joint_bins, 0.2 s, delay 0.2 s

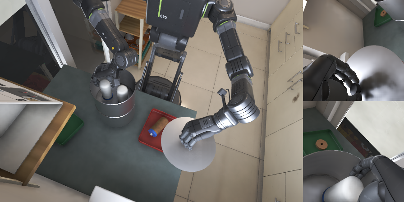R joints 111 19 -121 88 88 -97 142, 506 -179 268, -1 0 -100, 18 -98 0, 55, tips 15 11 124, 24 82 126, 6 81 126, -10 41 60, -22 41 54. L joints 78 29 -38 52 78 -81 -61, 661 254 362, 30 2 -95, -37 93 -9, 16, tips 13 -32 124, 21 -63 125, 4 -64 125, -12 -59 122, -28 -61 109. Torso joints 386. Base. Camera 925 129 1028, -48 -8 -87, -33 94 9

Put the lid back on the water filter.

134 153 123 153 97 171 67 147 128 128 128 128 128 128 128 128 128 128 127 129 128 128 128 128 128 128 128 128 128 128 4 128 128 128 128 128 128 128 128 128 128 128 128 128 128 128 128 128 128 128
